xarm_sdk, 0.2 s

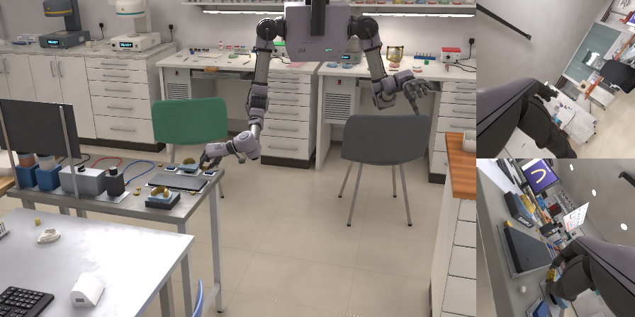R 414 -499 54, -23 -54 -81, 36 -82 45, 8, tips 14 30 124, 22 61 126, 5 44 67, -12 41 59, -27 39 54. L 559 338 376, 80 19 -57, -60 25 -76, 96, tips 15 12 123, 26 -105 124, 5 -106 125, -16 -106 122, -40 -102 103. Base. Camera 2367 -212 958, -91 -6 -40, -6 100 -3
right.set_servo_cartesian([414.3, -499.2, 54.2, 151.1, 22.6, 11.7])
right.set_gripper_position(72)
right.move_thumb(14.3, 29.5, 124.3)
right.move_index(21.7, 61.1, 125.8)
right.move_middle(5.0, 44.1, 66.9)
right.move_ring(-11.6, 41.3, 59.1)
right.move_little(-27.3, 38.6, 54.0)
left.set_servo_cartesian([558.8, 337.6, 376.4, -127.0, 18.2, -90.0])
left.set_gripper_position(850)
left.move_thumb(15.0, 12.0, 123.1)
left.move_index(25.9, -105.4, 124.4)
left.move_middle(5.0, -106.2, 125.3)
left.move_ring(-16.1, -106.3, 121.7)
left.move_little(-39.7, -102.0, 103.2)
base.move(0.0, 0.0, 0.0)

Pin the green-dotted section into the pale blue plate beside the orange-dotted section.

right.set_servo_cartesian([421.4, -501.8, 55.1, 153.8, 15.0, 7.0])
right.set_gripper_position(0)
right.move_thumb(15.3, 35.6, 122.9)
right.move_index(21.2, 54.6, 124.2)
right.move_middle(5.0, 44.1, 66.8)
right.move_ring(-11.5, 41.3, 59.4)
right.move_little(-27.1, 38.8, 54.8)
left.set_servo_cartesian([558.7, 337.5, 376.4, -127.1, 18.2, -90.0])
